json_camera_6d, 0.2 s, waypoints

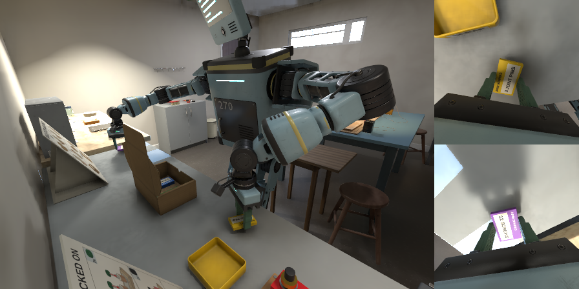R -583 14 1204, 2 93 37, -93 16 -34, 49. L 78 222 590, 4 93 36, -30 -33 89, 44. Base. Camera 455, -4 -93 -36
{"right": {"position": [-0.583, 0.014, 1.204], "rotation": [0.375, 0.336, -0.864, -0.927, 0.159, -0.341], "gripper": 0.049}, "left": {"position": [0.078, 0.222, 0.590], "rotation": [-0.954, 0.139, -0.265, -0.297, -0.334, 0.894], "gripper": 0.044}, "base": [0.000, 0.000, 0.000]}

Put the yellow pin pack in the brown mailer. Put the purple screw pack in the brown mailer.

{"right": {"position": [-0.584, -0.026, 1.189], "rotation": [0.368, 0.338, -0.866, -0.929, 0.159, -0.333], "gripper": 0.039}, "left": {"position": [0.077, 0.182, 0.576], "rotation": [-0.954, 0.142, -0.264, -0.297, -0.334, 0.894], "gripper": 0.034}, "base": [0.000, 0.000, 0.000]}
